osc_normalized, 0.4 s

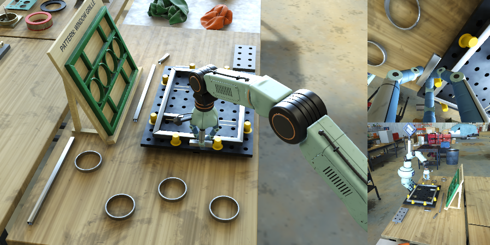R 471 -457 120, 0 0 -100, 0 -100 0, 11, tips 0 -20 146, 8 6 143, -8 6 143. Base. Camera 377 547 1098, 12 -74 -67, -99 -15 -1

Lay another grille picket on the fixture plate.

[0.000, 0.000, 0.000, 0.000, 0.000, 0.000, 1.00, 0.000, 0.000, 0.000, 0.000, 0.000, 0.000, 0.000, 0.000, 0.000, -0.018, -0.059, 0.000]
